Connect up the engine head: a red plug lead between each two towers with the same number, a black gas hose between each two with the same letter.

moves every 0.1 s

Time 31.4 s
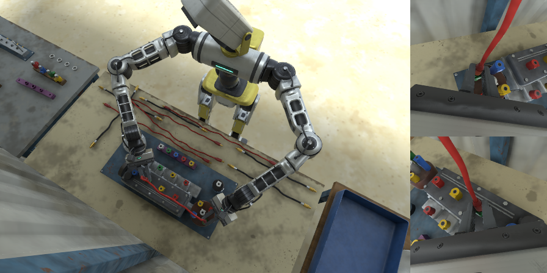C567 R437757308520565426404500474014e408706416 L499753266434565462450500586014e592700327

R500497501501500501500 L500498500500500499500e502493500
L500497500e498495499
R500497500500500500500
hold
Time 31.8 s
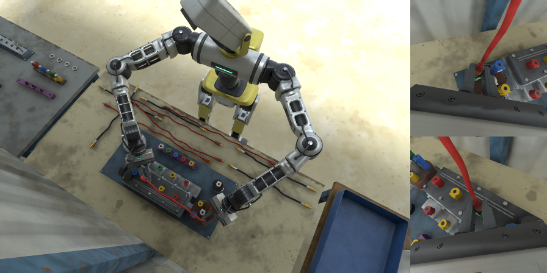C567 R437757308520565427403500474014e408706417 L499753266435566462450500586014e592698327

L500499501
hold
hold
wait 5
R500497501499500500510 L500499501500500500510
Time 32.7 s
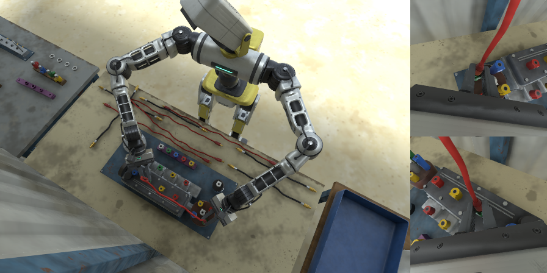C567 R437757308520566427404500474014e408705416 L499753266435566462449501586014e592698327

R500497501499500500508 L500499501500500500508
hold
R498500506502500500500 L505498502
R497493512 L511491505501501499500
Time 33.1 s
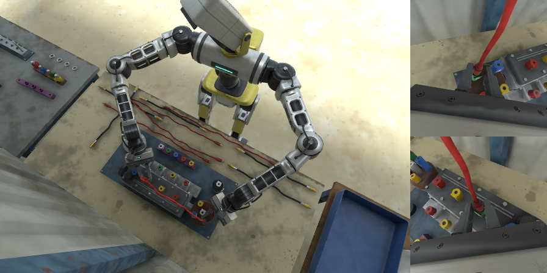C567 R436756309520565427404500474022e407705417 L500753266435566462450500586022e593697327

R494485521504499501500 L517483510502503496500
R492481529508497503538 L519479516504506492538
R490481533512496503500 L518481518506508489500
R489485535514496504500 L515485519507510487500
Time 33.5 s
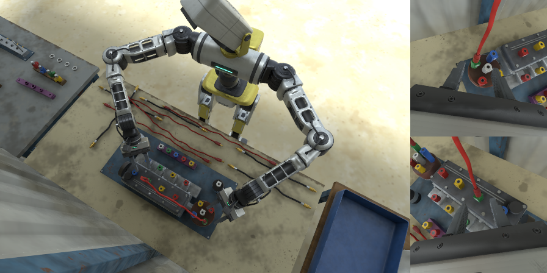C567 R433748320520573435404500471058e404699425 L507744272440574470456501590060e599692329

R487490536515496505500 L511489521506510486500
R486492537515495505500 L508491522505510486500
R485494539515495505500 L506494523505510486500
R485496541515496505500 L504496524505510486500e488485498
